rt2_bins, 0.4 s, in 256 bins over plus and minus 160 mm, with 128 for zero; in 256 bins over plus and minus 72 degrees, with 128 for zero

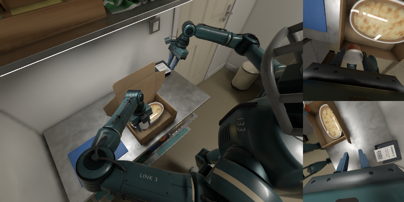R 552 -179 249, 12 35 -93, 95 -31 1, 30. L 429 157 128, -20 1 -98, -9 -100 1, 50. Base. Camera 166 344 788, 43 -40 -81, -70 -71 -2

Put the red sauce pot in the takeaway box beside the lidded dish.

0 128 128 128 128 128 128 184 130 129 96 128 128 128 145 128 128 128
